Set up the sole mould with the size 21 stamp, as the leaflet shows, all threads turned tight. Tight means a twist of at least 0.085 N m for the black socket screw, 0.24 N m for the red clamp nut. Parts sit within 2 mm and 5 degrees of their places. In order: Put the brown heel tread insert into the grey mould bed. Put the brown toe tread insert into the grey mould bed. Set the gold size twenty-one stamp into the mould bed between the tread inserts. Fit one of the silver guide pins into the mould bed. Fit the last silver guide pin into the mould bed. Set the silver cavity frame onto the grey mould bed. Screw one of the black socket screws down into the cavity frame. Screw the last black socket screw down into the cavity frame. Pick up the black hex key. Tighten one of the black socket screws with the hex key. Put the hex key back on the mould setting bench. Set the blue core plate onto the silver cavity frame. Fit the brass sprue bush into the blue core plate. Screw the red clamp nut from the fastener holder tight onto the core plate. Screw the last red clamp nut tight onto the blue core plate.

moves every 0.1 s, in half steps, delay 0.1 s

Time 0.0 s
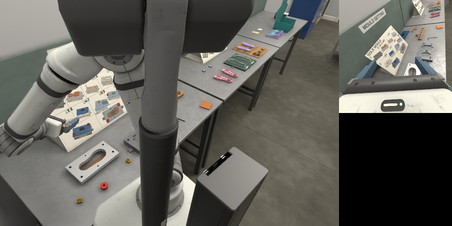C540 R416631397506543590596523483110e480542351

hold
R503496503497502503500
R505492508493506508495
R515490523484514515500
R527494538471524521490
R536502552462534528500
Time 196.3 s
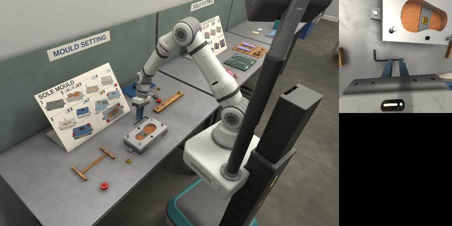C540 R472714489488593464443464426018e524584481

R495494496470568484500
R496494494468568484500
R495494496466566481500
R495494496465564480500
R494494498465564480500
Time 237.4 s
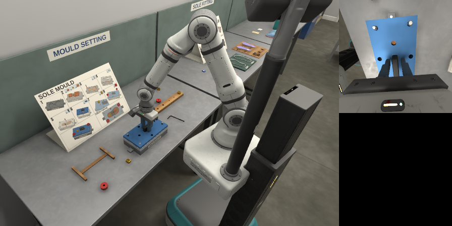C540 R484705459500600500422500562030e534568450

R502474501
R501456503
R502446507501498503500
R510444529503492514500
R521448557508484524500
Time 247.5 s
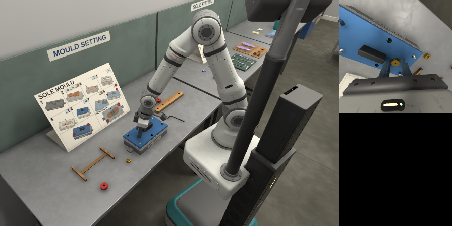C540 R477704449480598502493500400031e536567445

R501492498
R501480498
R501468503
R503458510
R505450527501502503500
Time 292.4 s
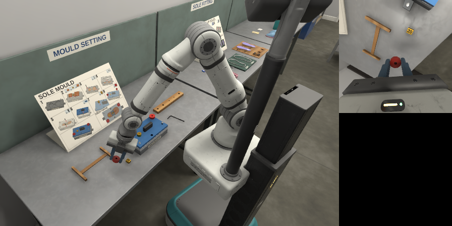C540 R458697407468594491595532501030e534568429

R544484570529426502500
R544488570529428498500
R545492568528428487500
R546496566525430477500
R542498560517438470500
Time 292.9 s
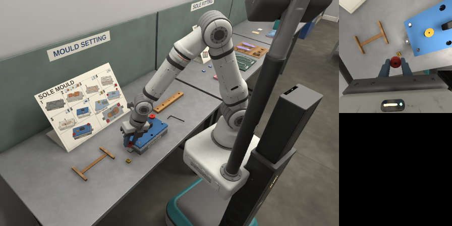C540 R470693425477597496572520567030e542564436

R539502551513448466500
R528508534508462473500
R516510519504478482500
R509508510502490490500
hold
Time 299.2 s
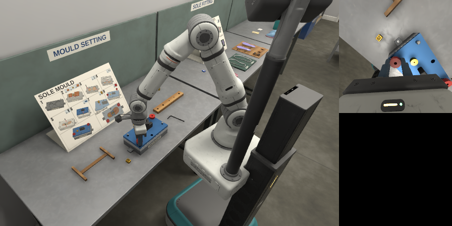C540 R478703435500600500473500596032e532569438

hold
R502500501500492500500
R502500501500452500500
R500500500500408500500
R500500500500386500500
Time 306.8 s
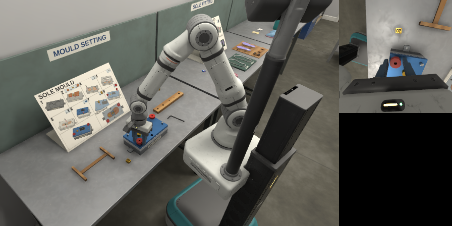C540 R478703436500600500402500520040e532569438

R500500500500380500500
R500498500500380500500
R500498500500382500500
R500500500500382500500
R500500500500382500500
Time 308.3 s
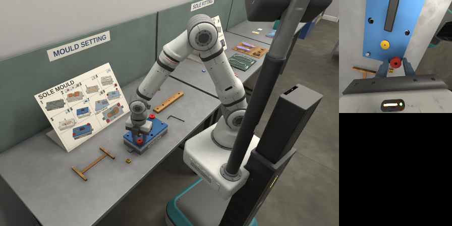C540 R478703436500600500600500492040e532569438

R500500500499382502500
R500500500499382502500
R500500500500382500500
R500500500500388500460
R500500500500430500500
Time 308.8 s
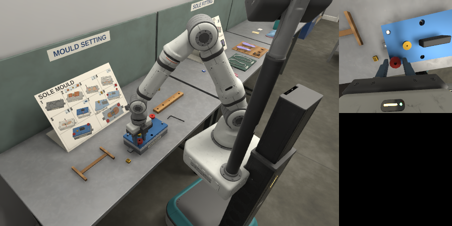C540 R478703436500600500554500584040e532569438

R500498500500474500500
hold
hold
hold
R500500500500508500500
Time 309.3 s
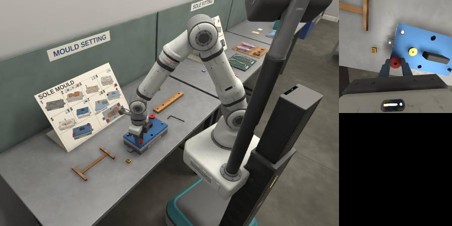C540 R478703435500600500535500594030e532569438

R500500500500548500500
R500500500500592500500
R500500500500614500500
R500500500500618500500
R500500500500618500500
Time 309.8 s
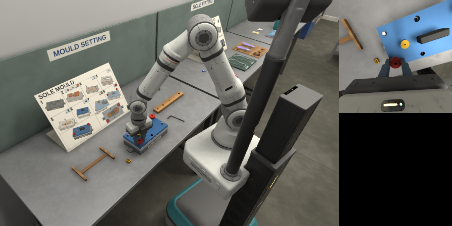C540 R478703436500600500590500543030e532569438

R500500500500618500500
R500500500500618500500
R500500500500618500500
R500500500500618500500
R500500500500620500500
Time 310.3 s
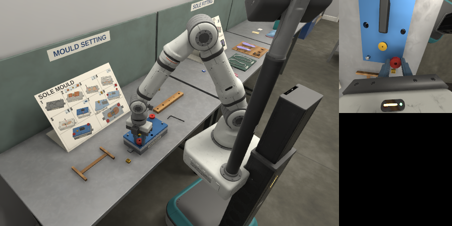C540 R478704435500600500580500440030e532569438

R500500500501620498500
R500500500501618498500
R500500500500618500500
R500500500500618500500
R500500500500618500500
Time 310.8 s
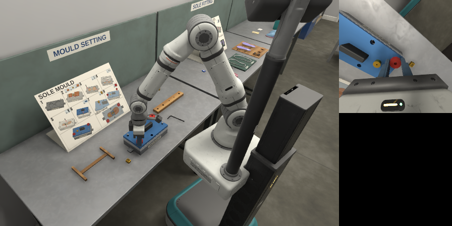C540 R478704435500600500484500401030e532569438

R500500500500618500500
R500500500500618500500
R500500500500618500500
R500500500500620500500
R500500500500620500500
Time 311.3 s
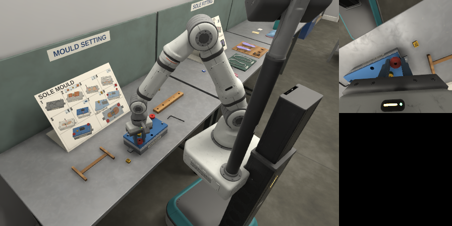C540 R478704435500600500405500469030e532569438

R500500500500618500500
R500500500500618500500
R500500500500618500500
R500500500500618500500
R500500500500618500500
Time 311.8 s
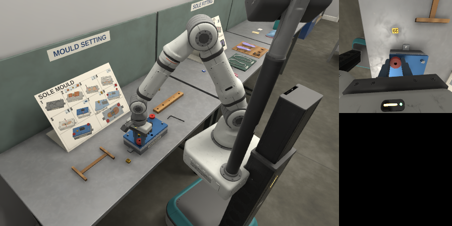C540 R478704435500600500428500569030e532569438

R500500500500610500500
R500500500500570500500
R500500500500528500500
hold
hold
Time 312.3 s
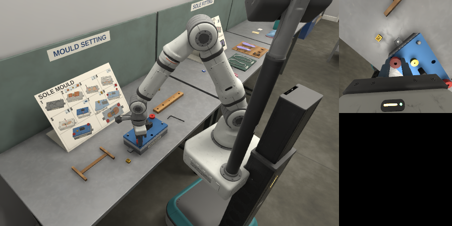C540 R478704435500600500473500596030e532569438

R500500500500500500510
hold
hold
hold
R500498500500490500500
R502498501500450500500
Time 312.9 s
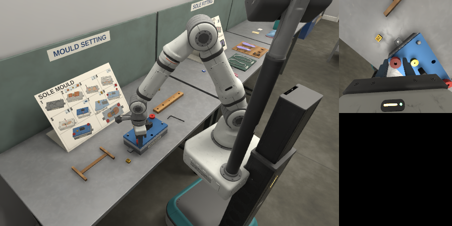C540 R478704435500600500473500596040e532569438

R500500500500408500500
R500500500498388499500
R500500500498382499500
R500500500500382500500
R500500500500382500500
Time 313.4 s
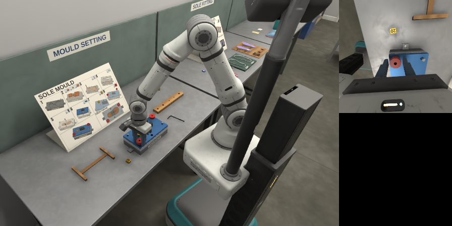C540 R478704435500600500408500540040e532569438

R500500500500382500500
R502500501500382500500
R500500500500382500500
R500500500500382500500
R500500500500382500500
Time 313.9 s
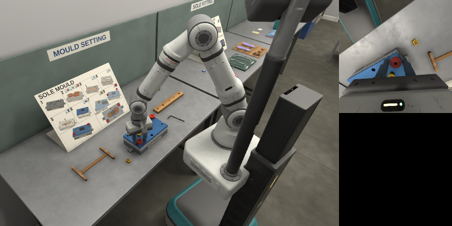C540 R478704435500600500422500438040e531569438

R500498500500382500500
R500498500498382499500
R500500500498382499500
R500500500500382500500
R500500500499380502500
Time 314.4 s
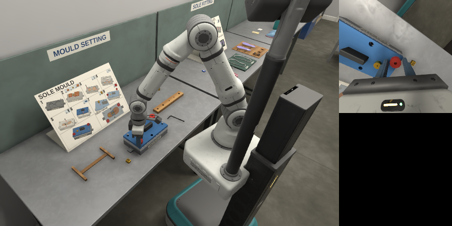C540 R478704436500600500518500402040e531569438

R501500498500380500500
R502500501500382500500
R500500500500382500500
R500500500499382502500
R500500500499382502500
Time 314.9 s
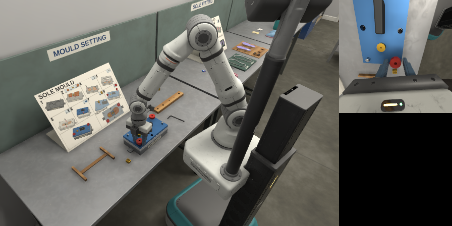C540 R478704435500600500596500471040e531569438

R500498500500382500500
R500498500500382500500
R500500500500382500500
R500500500500382500500
R500500500500390500460
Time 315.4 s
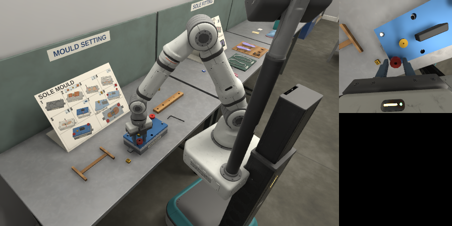C540 R478704435500600500570500571040e531569438

R500500500499430502500
R500500500499474502500
R500500500500496500500
hold
hold
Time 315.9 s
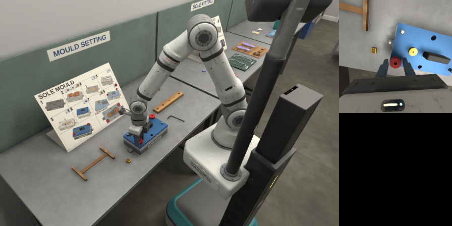C540 R478704435500600500535500594034e531569438

hold
hold
R500498500500508500500
R500498500500548500500
R500498500500592500500
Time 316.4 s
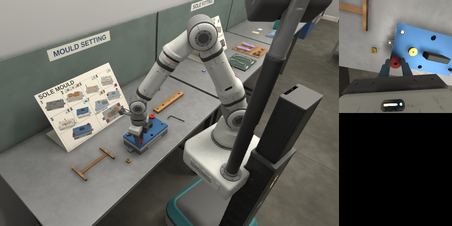C540 R478704435500600500540500591030e531569438

R500498500500614500500
R500500500500618500500
R500500500500618500500
R500500500500618500500
R500498500500618500500
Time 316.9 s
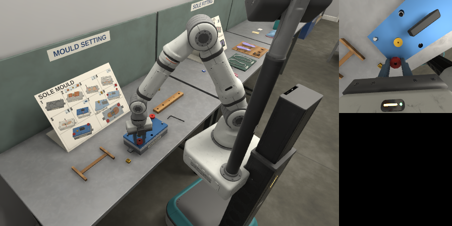C540 R478704436500600500599500512030e531569438

R500498500500618500500
R500498500500618500500
R500498500501620498500
R500498500501620498500
R500498500500618500500
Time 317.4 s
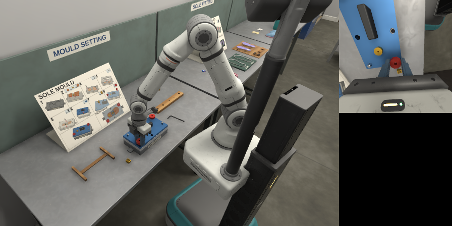C540 R478704435500600500556500417030e532569438

R500498500500618500500
R500498500500618500500
R500498500500618500500
R500498500500618500500
R500500500500618500500
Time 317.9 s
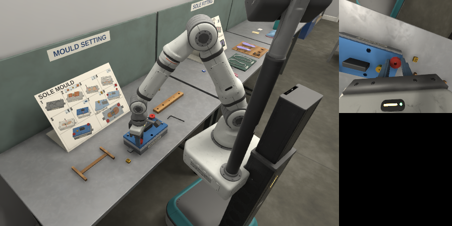C540 R478704435500600500453500412030e531569438

R500500500500618500500
R500500500500620500500
R500500500500620500500
R500500500500618500500
R500500500500618500500
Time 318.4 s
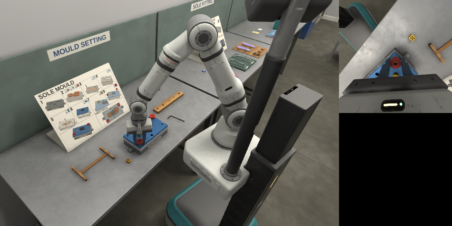C540 R478704435500600500401500511030e531569438

R500498500500618500500
R500498500500618500500
R500498500500618500500
R500498500500610500500
R500498500500570500500
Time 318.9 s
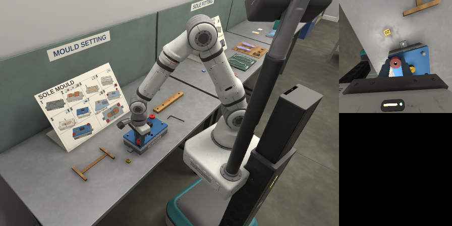C540 R478704435500600500462500592030e531569438

R500498500500528500500
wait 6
R500496500
hold
hold
R500496500500500500510
hold
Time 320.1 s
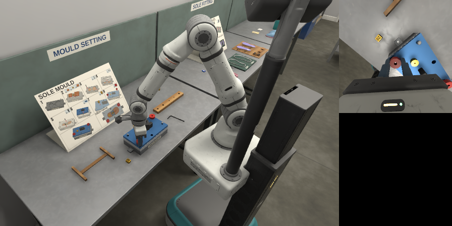C540 R478704435500600500473500596030e531569438

hold
R502500501
R502502501500474500500
R500500500500430500500
R500500500500398500500
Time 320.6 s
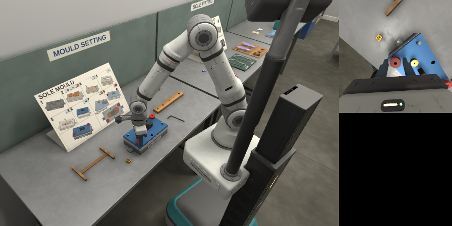C540 R478704435500600500460500592040e532569438

R500500500500388500500
R500500500500386500500
R500500500500386500500
R500500500500386500500
R500500500500386500500
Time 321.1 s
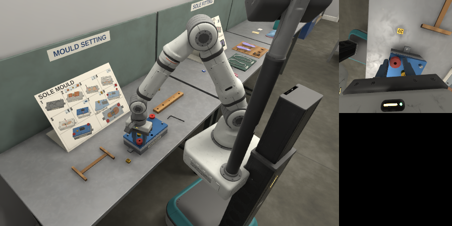C540 R478704435500600500401500513040e532569438

R500498500500386500500
R500498500500386500500
R500500500500386500500
R500500500500386500500
R500500500500388500500
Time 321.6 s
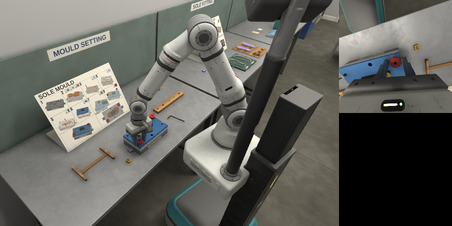C540 R478704435500600500439500421040e532569438

R502500501500388500500
R502500501500386500500
R500500500500386500500
R500498500500386500500
R500500500500386500500
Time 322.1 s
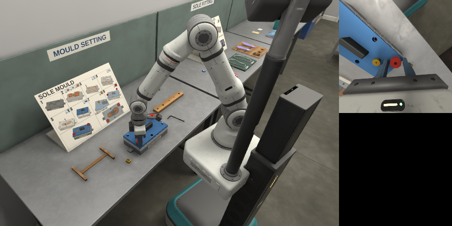C540 R478704435500600500538500407040e532569439

R500500500500410500460
R500500500500456500500
R501500498500488500500
hold
R500500500
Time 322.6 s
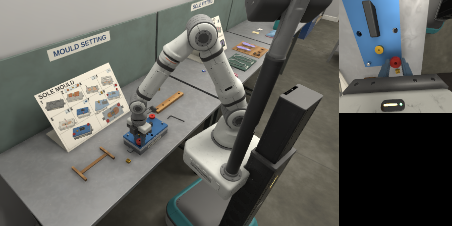C540 R478704435500600500579500438030e531569438

hold
R500500500500524500500
R500500500500568500500
R500500500500598500500
R500500500500608500500
